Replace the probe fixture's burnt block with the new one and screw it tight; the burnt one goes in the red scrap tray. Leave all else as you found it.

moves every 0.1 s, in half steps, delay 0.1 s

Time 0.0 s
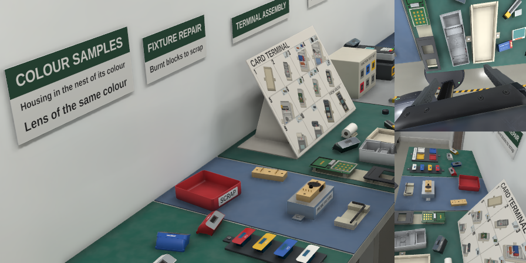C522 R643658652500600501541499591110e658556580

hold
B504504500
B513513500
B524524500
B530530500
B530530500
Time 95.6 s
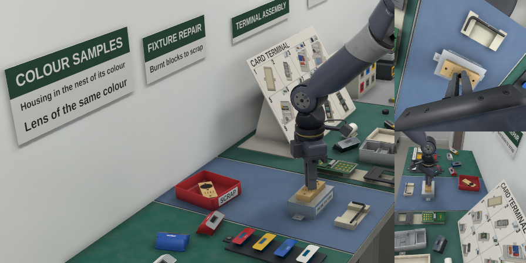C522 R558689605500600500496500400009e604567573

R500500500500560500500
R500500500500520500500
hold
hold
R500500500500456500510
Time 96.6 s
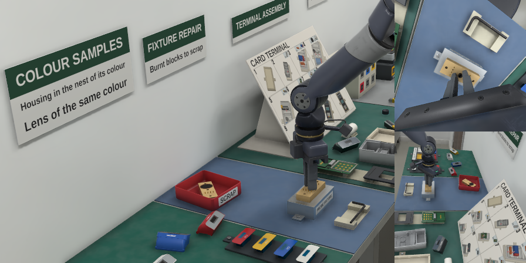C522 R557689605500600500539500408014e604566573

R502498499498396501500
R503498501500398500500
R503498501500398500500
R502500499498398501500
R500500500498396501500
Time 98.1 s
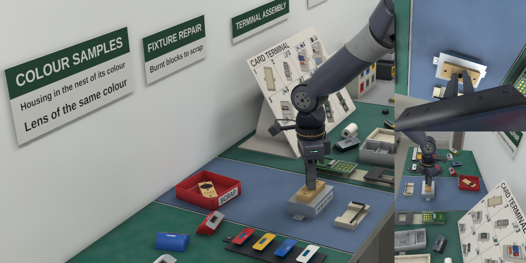C522 R558688605500600500482500598014e604566573

R502500499500396500500
R500500500500398500500
R500498500498396501500
R502498499498398501500
R502500499500398500500
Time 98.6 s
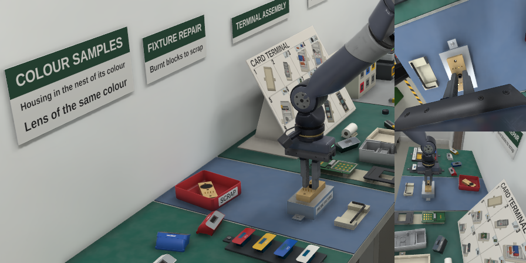C522 R558688605500600500408500539014e604566573

R500500500500398500500
R500500500498396501500
R503498501499396503500
R503498501501402502500
R502498499500442500500
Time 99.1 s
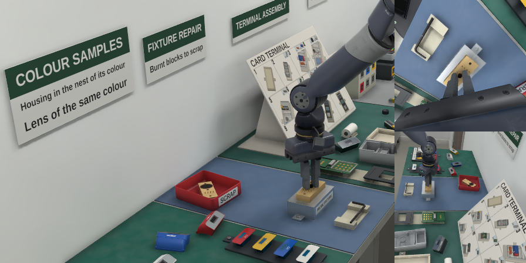C522 R558688605500600500416500446014e604566573

R502500499500478500500
R500500500
hold
R502498499500508500486
R502498499500544500500
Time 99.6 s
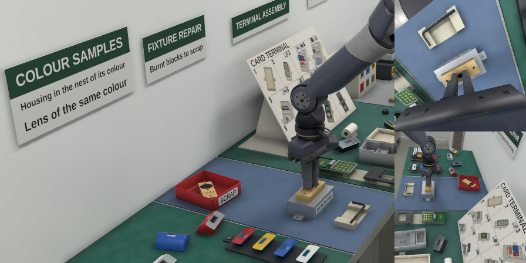C522 R557688605500600500426500432014e604566573

R502500499500582500500
R500500500500600500500
R500500500500604500500
R500500500500602500500
R500500500502602499500
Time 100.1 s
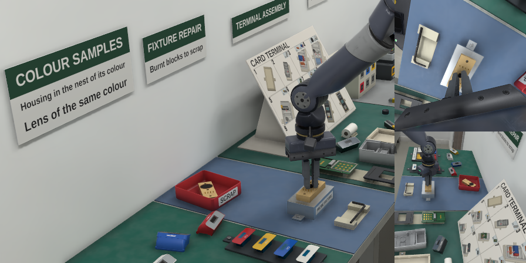C522 R558688605500600500400500507008e604566573

R500500500502602499500
R500500500500604500500
R500500500500604500500
R500500500500604500500
R500500500500604500500
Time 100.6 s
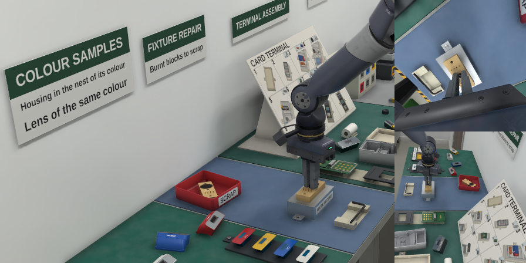C522 R558688605500600500450500587008e604566573

R500500500500602500500
R500500500500604500500
R500500500502602499500
R500500500502602499500
R500500500500602500500
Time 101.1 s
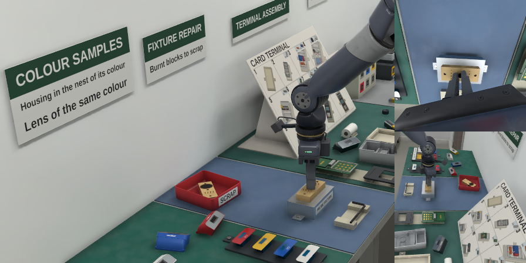C522 R558689605500600500544500590008e604566573

R500500500500602500500
R500500500500604500500
R500500500502602499500
R500500500502604499500
R500500500500602500500
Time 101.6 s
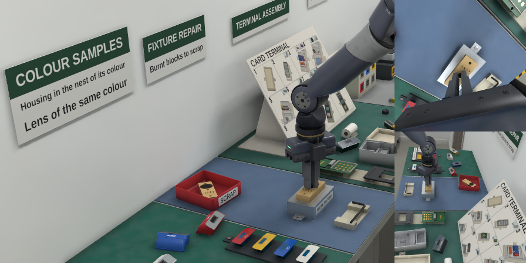C522 R558689605500600500599500514008e604566573

R501500502500602500500
R501500502500602500500
R501500502500604500500
R500500500499602498500
R500500500501602497500
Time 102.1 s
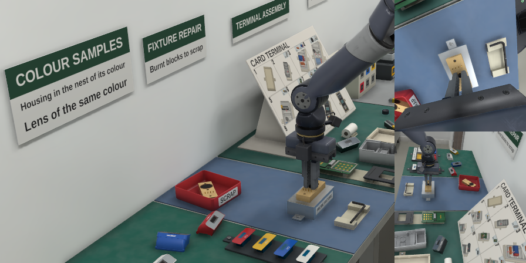C522 R558689605500600500567500426008e604566573

R500500500502602499500
R500500500500600500500
R500500500500602500500
R500500500502594499500
R500500500502562499500
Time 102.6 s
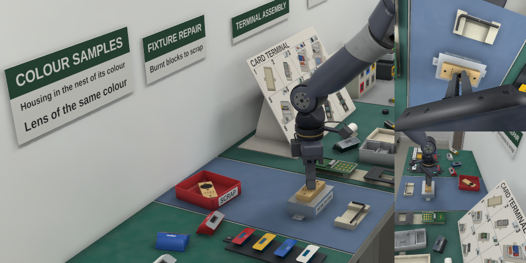C522 R558689605500600500478500403008e604567573

hold
hold
R500500500500500500500
hold
R500500500500492500510
R500500500500456500505
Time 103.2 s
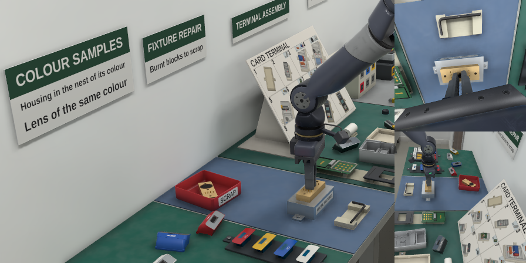C522 R558689605500600500461500408008e604567573

R502500499500418500500
R502500499499400503500
R502498499499398503500
R502496499500396500500
R502496499500398500500
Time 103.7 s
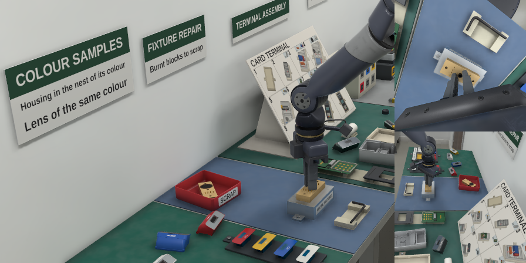C522 R557689605500600500530500405013e604566573

R502496499498398501500
R503498501498400501500
R501498502500398500500
R500500500500396500500
R502500499500398500500
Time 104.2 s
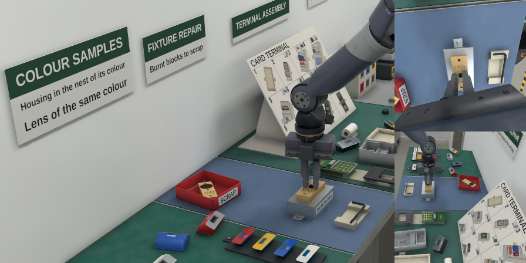C522 R558688605500600500598500481013e604566573

R502498499498398501500
R502498499498396501500
R500500500498396501500
R500500500500398500500
R502498499501398502500
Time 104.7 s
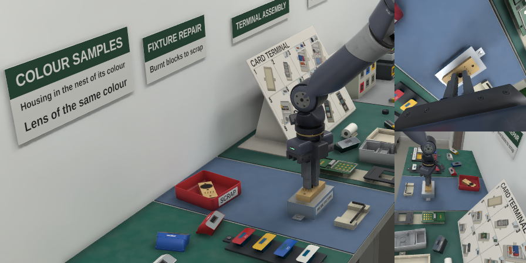C522 R558688605500600500571500570013e604566573

R502498499499396503500
R502498499498398501500
R500500500500398500500
R500500500500398500500
R503500501500396500500
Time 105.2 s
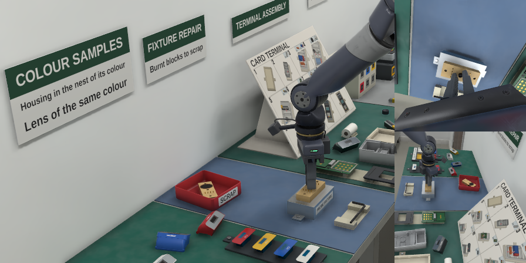C522 R557688605500600500481500598013e604566573

R503498501500398500500
R502498499500396500500
R500498500498398501500
R500500500498396501500
R502500499501398502500
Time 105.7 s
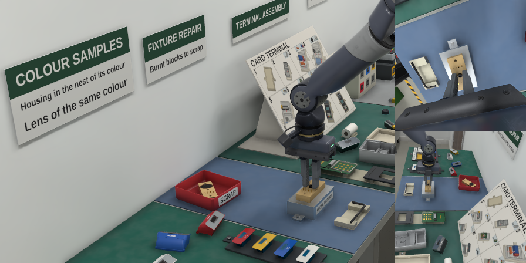C522 R557688605500600500408500539013e604566573

R502500499501398502500
R502498499500398500500
R502498499498398501500
R500498500498404501500
R500500500500442500500
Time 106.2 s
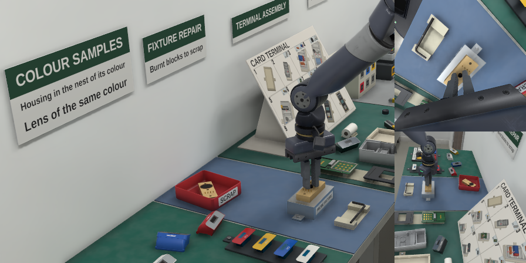C522 R558688605500600500411500454013e604566573

R502500499500480500500
R502500499500496500500
hold
R500498500500508500487
R502498499500546500500
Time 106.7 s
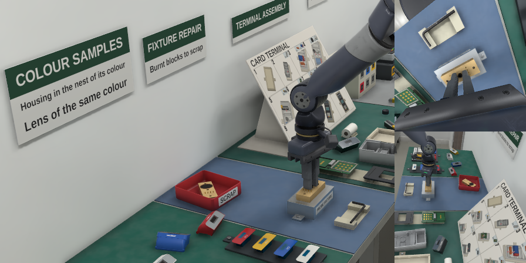C522 R558688605500600500426500433013e604566573

R502498499500588500500
R500498500502608499500
R500498500502608499500
R500498500500608500500
R500498500500608500500
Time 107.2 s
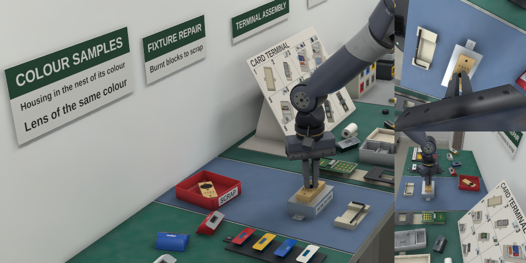C522 R558688605500600500401500512009e604566573

R500498500502610499500
R500498500502608499500
R500498500502608499500
R500498500500612500500
R500498500500608500500
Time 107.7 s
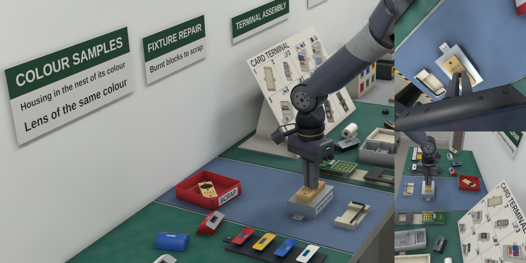C522 R558688605500600500460500592009e604566573

R500498500502608499500
R500498500502610499500
R500498500503608501500
R500498500503608501500
R500498500502610499500
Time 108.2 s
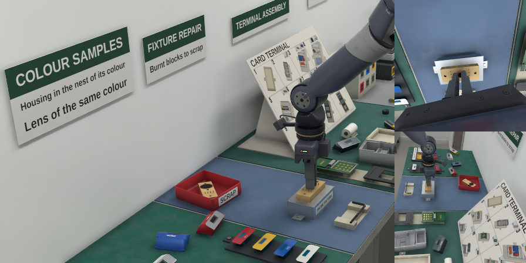C522 R558688605500600500559500581009e604566573

R500498500500610500500
R500498500500610500500
R500498500500610500500
R500498500502612499500
R500498500502610499500
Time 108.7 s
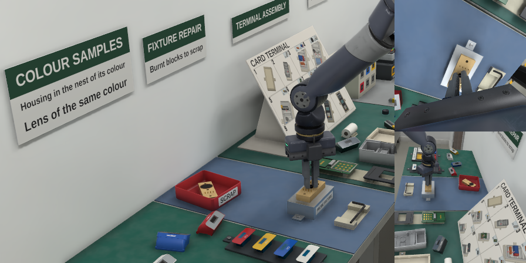C522 R558688606500600500600500491009e604566573

R499498498500612500500
R499498498501614502500
R500498500503604501500
R500498500502564499500
R500498500500526500500
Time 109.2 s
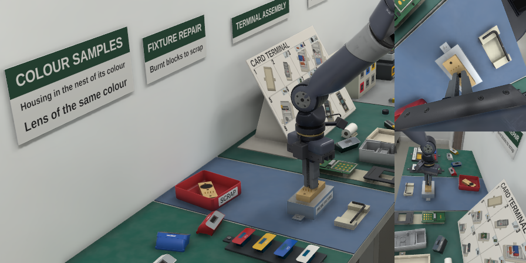C522 R558688605500600500549500413008e604566573

hold
hold
R500498500500530500500
R500498500500558500500
R500498500500568500500
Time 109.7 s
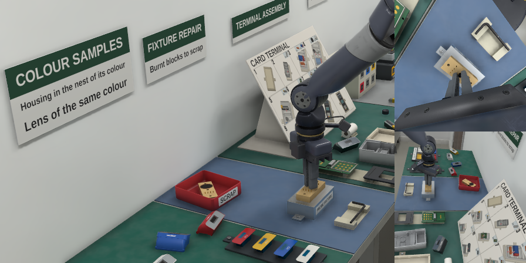C522 R558688605500600500531500405009e604566573

R501498502500566500500
R503498501500542500500
R502498499500514500500
hold
hold
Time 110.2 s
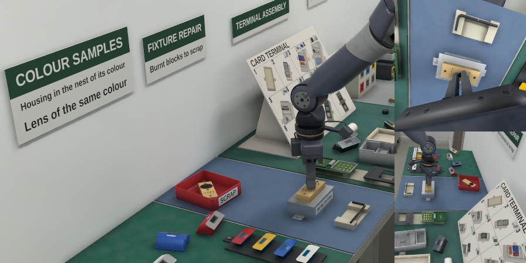C522 R558688605500600500494500400008e604566573

R502498499500500500510
R502498499500500500508
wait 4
R500500500
hold
hold
hold
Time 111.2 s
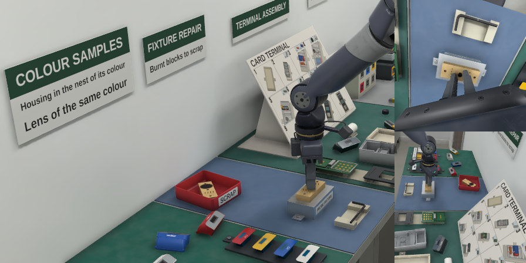C522 R557688605500600500494500400016e604566573

R503484501500500500540
R503464501500500500540
R502444499500500500540
R502432499500500500540
R502426499500500500540
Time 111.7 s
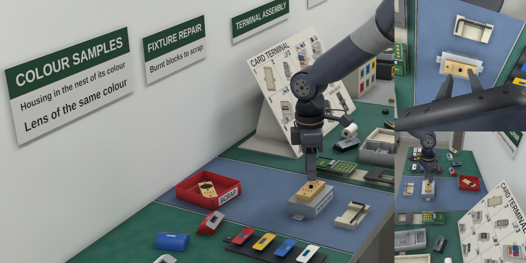C522 R558677605500600500494500400046e610562569

R502428499500500500540
R500444500500500500540
R500460500500500500540
R502482499500500500540
R502494499500500500535
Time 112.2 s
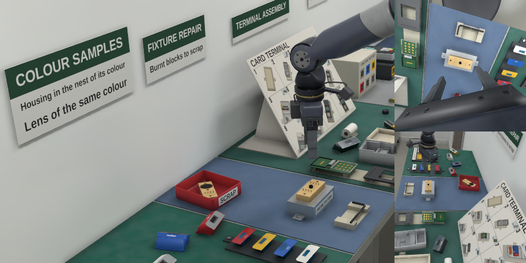C522 R558664605500600500494500400084e616559564

hold
hold
hold
hold
hold
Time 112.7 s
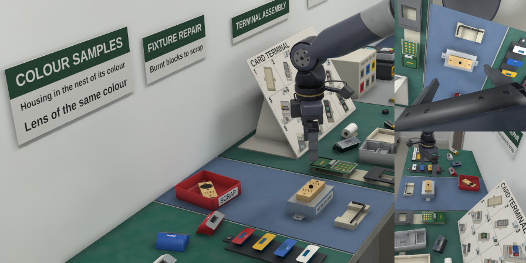C522 R558664605500600500494500400110e616559564

hold
hold
hold
hold
hold
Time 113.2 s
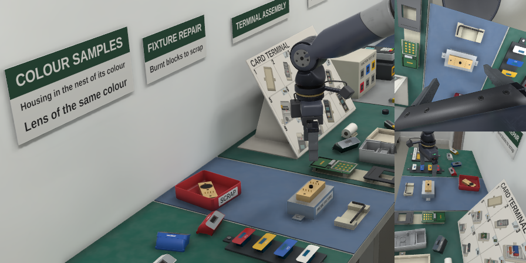C522 R558664605500600500494500400110e616559564

hold
hold
hold
hold
hold
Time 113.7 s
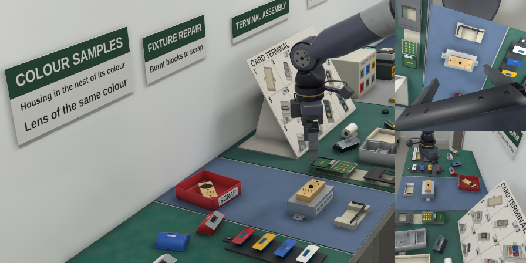C522 R558664605500600500494500400110e616559564

done
